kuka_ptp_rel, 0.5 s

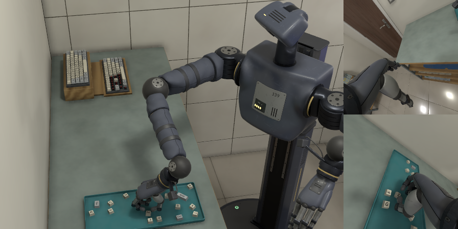R joints 91 16 -111 80 61 -87 120, 622 -117 19, 0 0 -100, 65 -76 0, 9, tips 17 30 107, 18 64 108, 6 44 74, -10 40 66, -21 39 59. L joints 78 83 -58 125 77 -80 41, 460 351 223, 0 0 -100, -100 0 0, 96, tips 15 12 123, 21 -106 124, 4 -106 125, -13 -107 122, -28 -104 102. Torso joints 680. Base. Camera 1396 694 1284, -59 -54 -61, -68 74 1

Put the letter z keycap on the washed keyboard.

R: PTP_REL {A1 -1.40, A2 -0.33, A3 -0.36, A4 -0.77, A5 -1.09, A6 0.91, A7 0.28}
R: GRIP(9.0)
